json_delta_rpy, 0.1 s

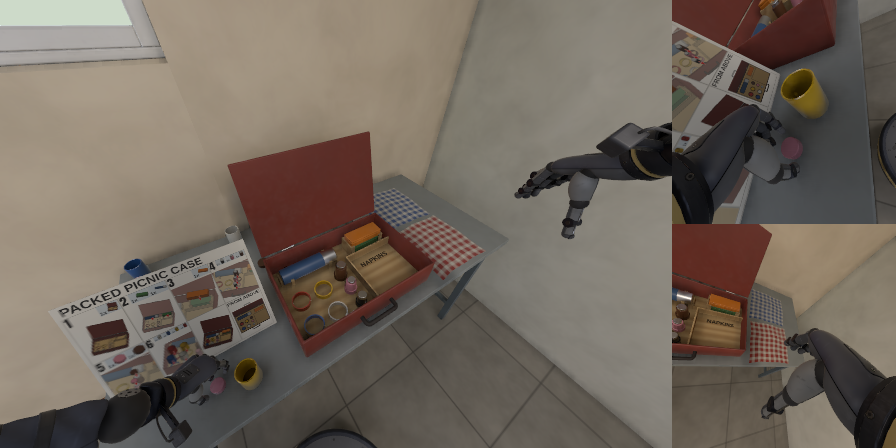R 449 -414 469, 0 0 -100, 100 0 0, 96, tips 15 -12 123, 21 106 124, 4 106 125, -13 107 122, -28 104 102. L 310 306 25, 0 0 -100, -90 44 0, 34, tips 15 -13 124, 15 -81 125, 6 -44 74, -10 -40 66, -22 -40 59. Base. Head -3 42. Camera 134 -4 733, 75 -4 -67, -5 -100 0

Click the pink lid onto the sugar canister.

{"left": {"position": {"x": -0.1, "y": 0.3, "z": -1.3}}}
